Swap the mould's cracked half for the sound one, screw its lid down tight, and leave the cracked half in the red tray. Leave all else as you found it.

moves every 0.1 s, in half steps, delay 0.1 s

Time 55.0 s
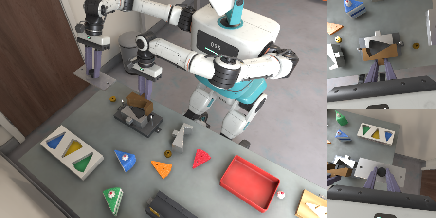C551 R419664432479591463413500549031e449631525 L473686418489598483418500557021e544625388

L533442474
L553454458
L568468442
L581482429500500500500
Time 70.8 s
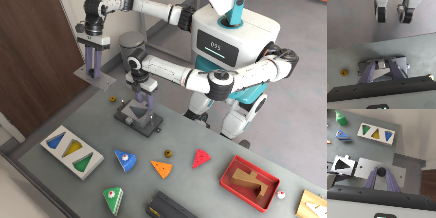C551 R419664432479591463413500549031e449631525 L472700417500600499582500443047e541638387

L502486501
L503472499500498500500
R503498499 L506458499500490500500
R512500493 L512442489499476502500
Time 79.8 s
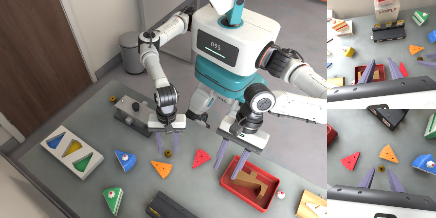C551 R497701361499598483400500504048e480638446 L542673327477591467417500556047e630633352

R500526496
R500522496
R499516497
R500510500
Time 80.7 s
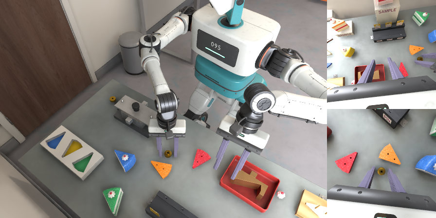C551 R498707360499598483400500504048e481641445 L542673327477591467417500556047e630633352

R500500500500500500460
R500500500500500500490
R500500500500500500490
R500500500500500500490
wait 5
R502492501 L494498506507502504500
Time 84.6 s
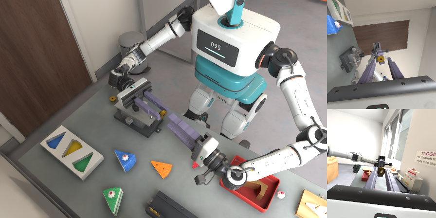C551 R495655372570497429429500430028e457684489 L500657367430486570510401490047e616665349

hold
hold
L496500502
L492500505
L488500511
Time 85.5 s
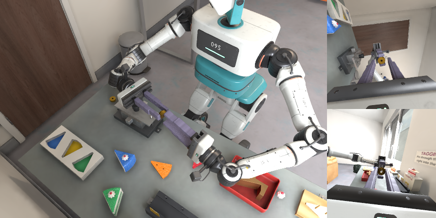C551 R495655372570497429429500430028e457684489 L496657370430486570510401490047e614665349

L487498513
L490498508
L494498506
hold
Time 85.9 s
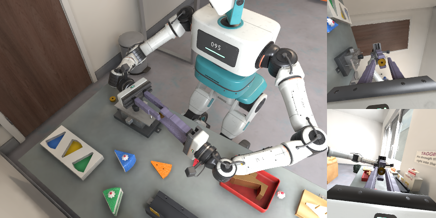C551 R495655372570497429429500430028e457684489 L493656373430486570510401490047e612666349

hold
L500500500500500500460
L500500500500500500460
L500500500500500500460
L500500500500500500460
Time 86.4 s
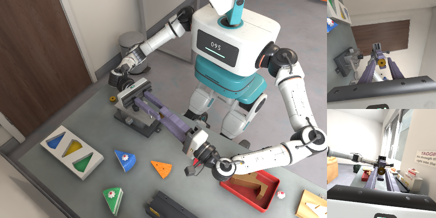C551 R495655372570497429429500430028e457684489 L493656374430486570510401490043e612666349

L500502500500500500490
L500502500500500500490
L500500500500500500490
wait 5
R500500500500500500520
hold
hold
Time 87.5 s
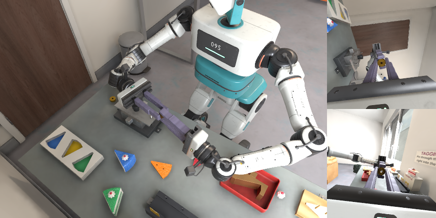C551 R495655372570497429429500430028e457684489 L493656373430486570510401490028e612666349

hold
L500500500
hold
R499500502
R494500506
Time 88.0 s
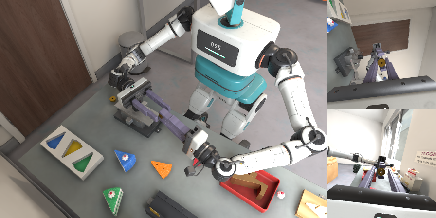C551 R495655372570497429429500430048e457684489 L493656374430486570510401490028e612666349

R485502516
R474504529502500504500
R460510541507500514500 L499500502499500494500
R447520554514498526500 L498504503498500484500
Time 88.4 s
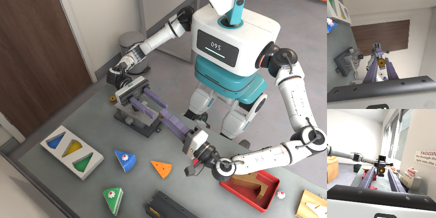C551 R492656375570498429429499430048e456684492 L493656373430486570510401490028e612666349

R433530567521496537500 L495510508497502467500
R421540578528496549500 L491518513495500449500
R413544584533494557500 L489522517491496432500
R409546589537492562500 L491526518488490419500
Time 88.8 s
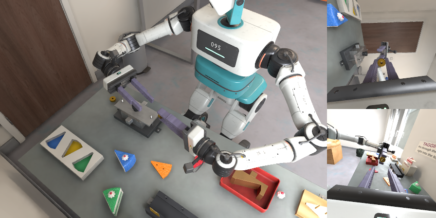C551 R477662389568528432432490428048e449672502 L492658375429505571486401492028e612658348

R407544593539488561500 L490528515487482413500e465376506
R404542593539486558500 L490526515485474412500e452372519
R406546591539484558500 L489524517486466415500
R409552589541482558500 L486524522485458419500
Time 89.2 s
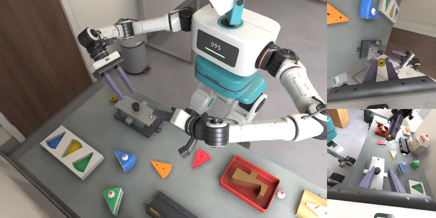C551 R456672409549572451444483419048e446656506 L490665379441554560430429494028e604632349

R418562580543482556500e498462496 L484526528484450425500
R427576569543482551500e499478494 L481526533483444430500
R442580558538482544500 L479526536482438436500
R460576541531486534500 L478526538476434442500
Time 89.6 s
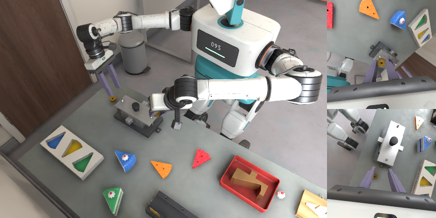C551 R437685428518597482462490408048e445649506 L486670385466588534408477469028e584609362

R475562524521492523500 L482526536474438452500
R489540510510496511500 L485530531476448463500
R499522502505498503500 L489534521480462475500
R500510500 L493534515488476485500
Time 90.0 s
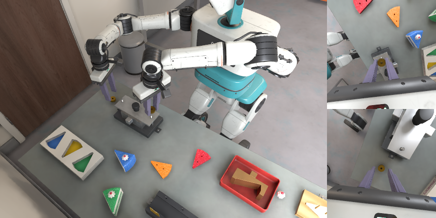C551 R431699434500600499470499405048e445651505 L482677392493600507427500431028e561601385

R500504500 L496530507494488494500
L498522503
L500514500500500500500
L500508500
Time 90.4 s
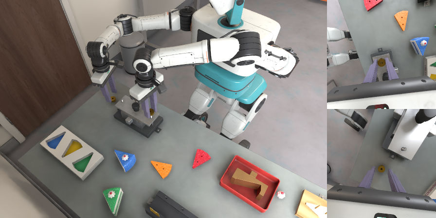C551 R431700434500600500470500405048e445651505 L481683394500600500436500423028e555604390

hold
L502500501
hold
hold
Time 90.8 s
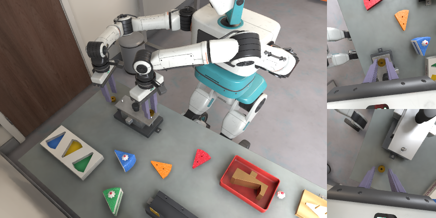C551 R431700434500600500470500405048e445651505 L481684394500600500436500423028e555604390

hold
R500508500
R500516500
R500522500
R500524500
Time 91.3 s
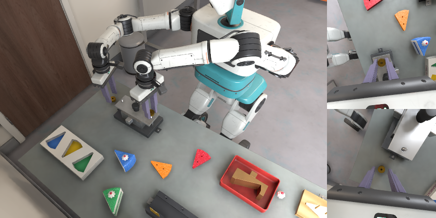C551 R431702434500600500470500405048e445652505 L481684394500600500436500423028e555604390

R500522500
R500518500
hold
hold
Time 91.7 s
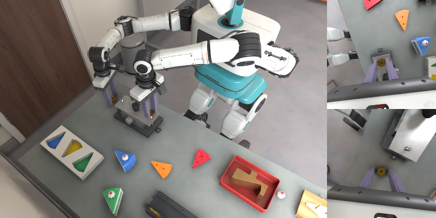C551 R431707434500600500470500405048e446654506 L481684394500600500436500423028e555604390

R500500500500500500460
R500500500500500500460
R500500500500500500460
R500500500500500500460
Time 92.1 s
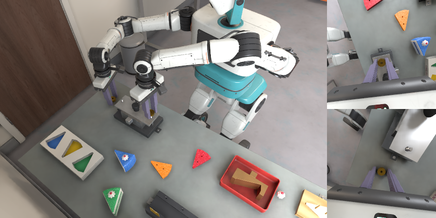C551 R431707434500600500470500405032e446654506 L481684394500600500436500423028e555604390

R500500500500500500490
R500500500500500500490
R500500500500500500490
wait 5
R500492500
R500480500
R501464498500498500500
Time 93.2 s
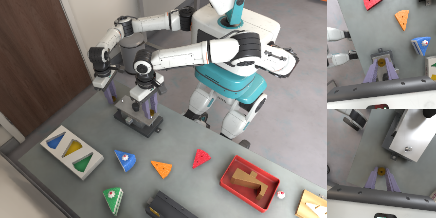C551 R431706434500600500470500405029e446654506 L481684394500600500436500423028e555604390

R503448495500494500500
R509428489500486500500e500450488 Le499500502
R518416483500478500500e504426483
R531418470500470500500e509420475
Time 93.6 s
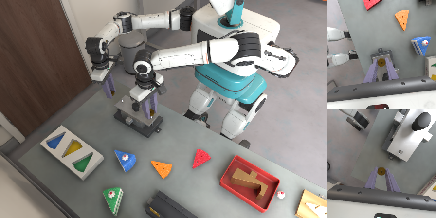C551 R432693432500600500477500403029e445647504 L481684394500600500436500423028e555604390

R541430458500462500500e514428464
R548456448500460500500e515454455
R552482445498464499500e513480454
R543504456498472499500
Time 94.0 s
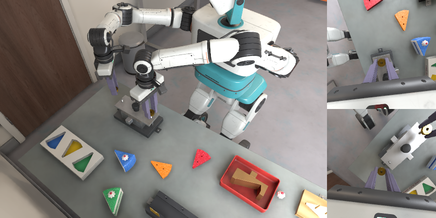C551 R442680422500600500506500400029e448633496 L481684394500600500436500423028e555604390

R529514469500482500500
R516518482500492500500
R506514494
R502510501
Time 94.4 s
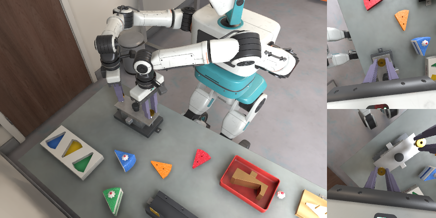C551 R448683417500600500517500401029e450633489 L481684394500600500436500423028e555604390

hold
R500502500
hold
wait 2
R498500499 L498500499
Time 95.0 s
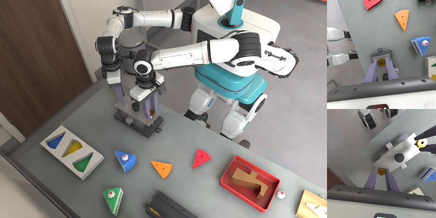C551 R448684417500600500517500401029e449634490 L481684394500600500436500423028e555604390

L498502499
R498504499 L500504500
R498506499 L500508500
R499508502 L500510500
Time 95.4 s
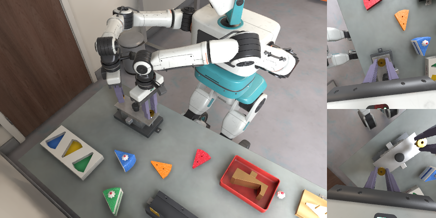C551 R448685416500600500517500401029e449634490 L481685394500600500436500423028e555604390

R499510502 L500510500
R500510500 L500508500
R500510500 L500508500
R500508500 L500508500
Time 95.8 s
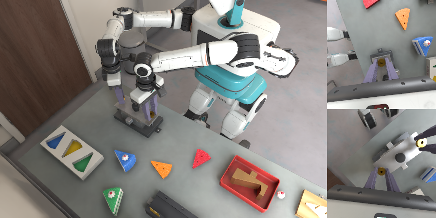C551 R448687417500600500517500401029e449635490 L481687394500600500436500423028e555605390

R500508500 L500506500
L500504500
L500502500
R498502499500498500500
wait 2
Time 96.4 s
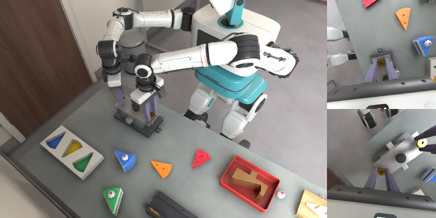C551 R448688417500600500517500401029e449635490 L481688394500600500436500423028e554605389

R498502499500548500500 L500502500500550500500
R498502499500598500500 L500502500500598500500
R498502499500614500500 L500502500500614500500
R497500501500616500500 L500502500500616500500e499516483
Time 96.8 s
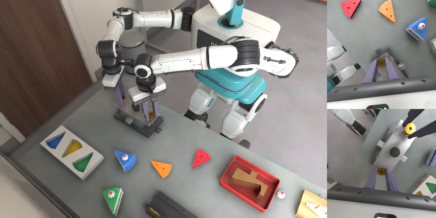C551 R448688417500600500470500404029e449635490 L481688394500600500408500461028e555607387

R497500501500618500500 L500502500500616500500
R498500499500618500500 L500502500500616500500
R498500499502616501500e503488499 L500502500500616500500
R498500499502616501500 L502502501500616500500
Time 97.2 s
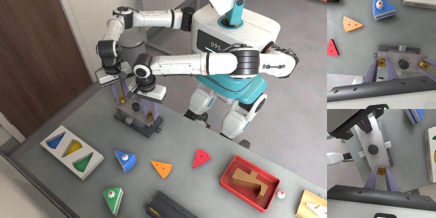C551 R448688417500600500407500462029e449634491 L481688394500600500412500547028e554611383

R498500499500618500500 L502502501500616500500
R498500499499618502500 L502502501501616498500
R498500499499616502500 L502502501501616498500
R498500499500616500500 L503502499500618500500e499514490
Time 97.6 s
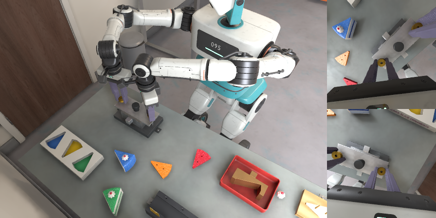C551 R448688417500600500412500548029e449633491 L480688394500600500480500598028e554616380

R498500499500618500500 L503502499500616500500
R498500499502618501500e503486502 L503502499500616500500
R498500499502616501500 L503502499501616498500
R498500499501616503500 L501500498498616499500
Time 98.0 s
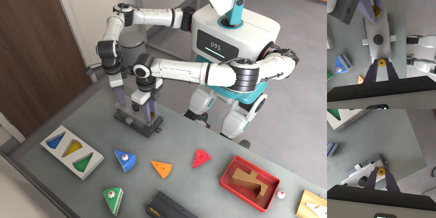C551 R448688417501600500482500598029e450631491 L480688394499600500564500577028e554619377

R498500499501618503500 L501500498498616499500
R498500499500618500500 L501500498500616500500
R498500499500616500500 L501500498500616500500
R498500499500608500510 L501500498500608500510e499508497
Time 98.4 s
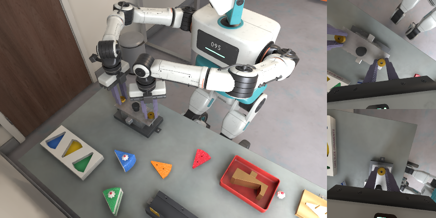C551 R448688417500600500565500576029e450629491 L481688394500600500600500499028e554623376

R498500499500572500508e503488502 L501500498500572500508
L501500498498524499500
R498500499502462501500 L501500498500462500500
R500500500500408500500 L499500497500410500500
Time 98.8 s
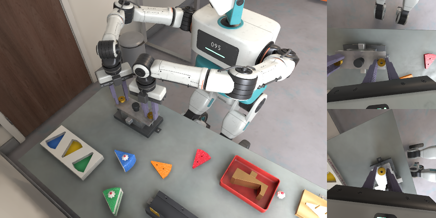C551 R447688417500600500589500546039e451627492 L481688394500600500592500462036e553624375

R502500501500388500500 L498500499500388500500
R499500502500386500500 L499500502500384500500
R500500500500384500500 L499500502500384500500
R500500500500384500500 L500500500500384500500e502480508
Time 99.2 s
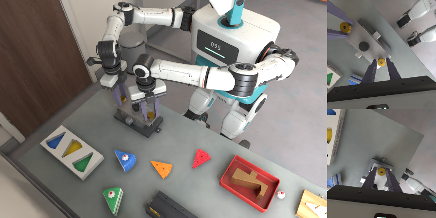C551 R447688417500600500525500597037e450629491 L481688394500600500590500543036e554622376

R500500500500384500500 L500500500500384500500
R500500500500384500500 L500500500500384500500
R500500500500384500500 L500500500500384500500
R500500500500384500500 L500500500500386500500
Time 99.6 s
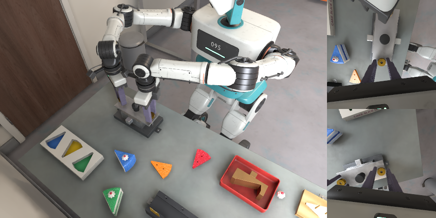C551 R448688417500600500440500580037e450632491 L481688394500600500523500597036e554618378

R500500500500386500500e499502502 L500500500500386500500e503478514
R500500500500386500500 L500500500500384500500
R499500502500384500500 L500498500500384500500
R500500500500384500500 L500500500500384500500
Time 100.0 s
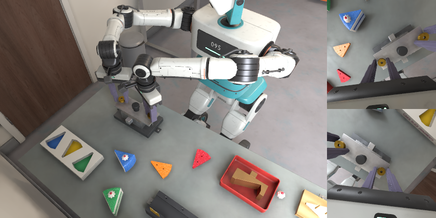C551 R448688417500600500400500505037e449633491 L481688394500600500439500579036e554614381

R500500500500384500500 L500500500500384500500
R500500500501384498500 L502500501500386500500
R500500500501386498500 L500500500500386500500
R500500500500386500500 L500500500500384500500e498478525
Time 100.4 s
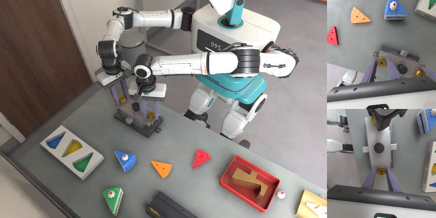C551 R447688417500600500433500425037e449635490 L481688394500600500400500503036e555610383

R500500500500384500500e500500500 L500500500500384500500
R500500500500390500464 L500500500500392500464
R501500498500428500500 L500500500500428500500
R500502500500476500500 L500500500501476498500
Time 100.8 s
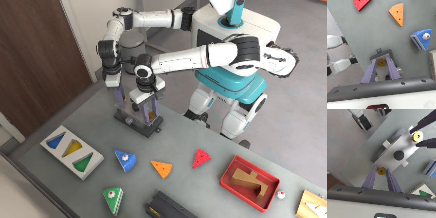C551 R448688417500600500509500400036e449635490 L481688394499600500430499429036e555606388

R500500500500538500500 L500500500501540498500
R500500500500590500500 L500500500500592500500
R500500500500612500500 L500500500500612500500
R500500500500616500500 L500500500500616500500
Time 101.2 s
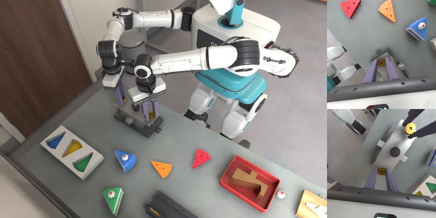C551 R448688417500600500470500404029e449635490 L481688394500600500408500462029e554607387

R500500500500616500500e502490501 L500500500500616500500
R498500499500616500500 L500500500500616500500
R498500499500616500500 L502500501500614500500
R498500499500616500500 L502500501500614500500e501512487
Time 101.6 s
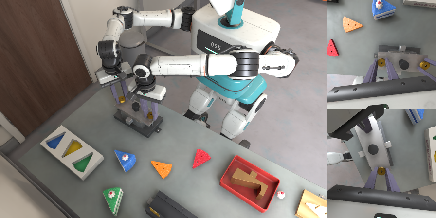C551 R448688417500600500407500463029e449634491 L481688394500600500412500548029e554612383

R498500499500616500500 L502500501500616500500
R498500499500616500500 L503500499500616500500
R498500499500616500500 L503500499501616498500
R497498498500616500500e503488502 L503500499501616498500
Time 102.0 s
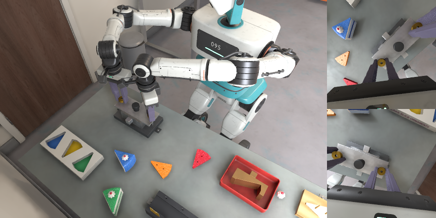C551 R448688417500600500412500548029e449633491 L480688394500600500481500598029e554616380

R497498498500616500500 L503500499500616500500
R496498500501616503500 L504500498500616500500e501510491
R496498500501616503500 L504500498501614498500
R496498500501616503500 L502500497498614499500
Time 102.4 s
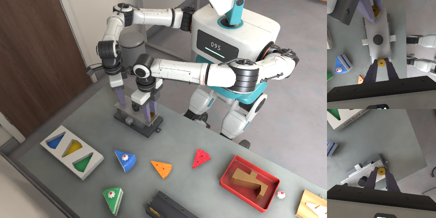C551 R448688417501600500482500598029e450631491 L480688394499600500564500577029e554619377

R496498500502616501500 L502498497498616499500
R497498501502616501500 L502498497498616499500
R497498501502616501500 L502498497500616500500
R497498501502610501500 L502498497500608500500
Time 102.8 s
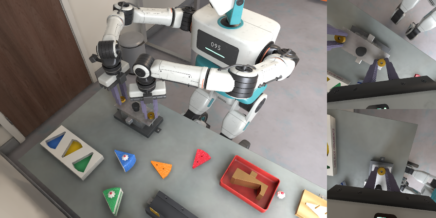C551 R448688417501600500565500576029e450629491 L481688394500600500600500499029e554623376

R497498501502574501500 L500498496498572499500
R497498501502534501500 L500498496498532499500
L500498496500510500500
hold
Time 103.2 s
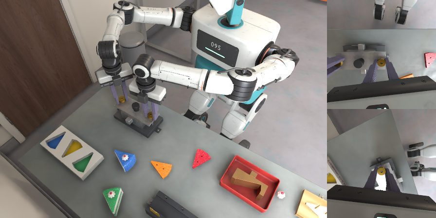C551 R448688416500600500592500539029e450628491 L481688394500600501589500455029e553625375

hold
R497498501500500500510 L500498496497498501510
R497498501500500500507 L500498496497498501507
hold
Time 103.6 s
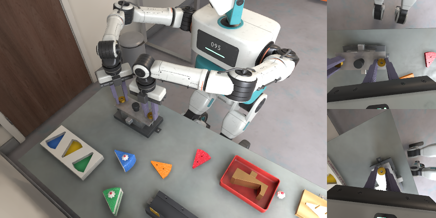C551 R448688416500600500592500539029e450628491 L481688394500600500589500454029e553626375

hold
R502500501500490500500 L500500500500492500500
R502500501500450500500e501496498 L499500502500450500500e501488506
R500500500500406500500 L499500502500406500500
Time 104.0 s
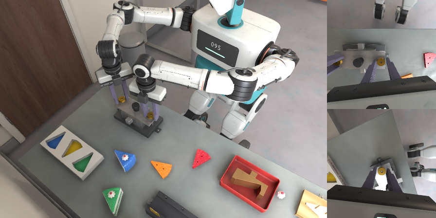C551 R448688417500600500589500546036e450628492 L481688394500600500592500461036e554625375

R500500500500388500500 L500500500500388500500
R499502502500386500500 L500500500500386500500
R500500500500384500500 L500500500500384500500
R500498500500384500500 L500500500500384500500e503482507
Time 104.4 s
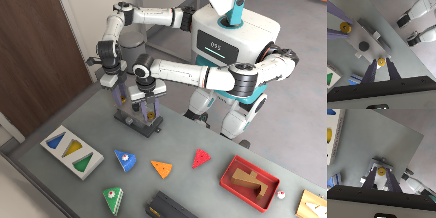C551 R448688417500600500525500597036e450630491 L481688394500600500590500543036e554622376

R500500500500384500500 L500500500502384501500
R500500500500384500500 L500500500500384500500
R500500500499386502500 L500500500500386500500
R500500500500386500500 L499500502500386500500e502482511
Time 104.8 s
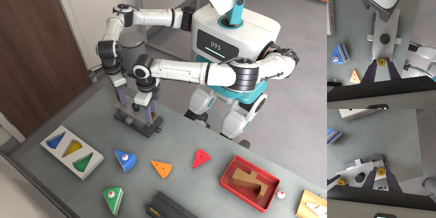C551 R447688417500600500440500580036e450631491 L481688394500600500523500597036e554619378

R500500500500384500500 L502500501500384500500
R498500499498384499500 L500498500500384500500
R500500500500384500500e500500500 L500500500500384500500
R500500500500384500500 L500500500500384500500
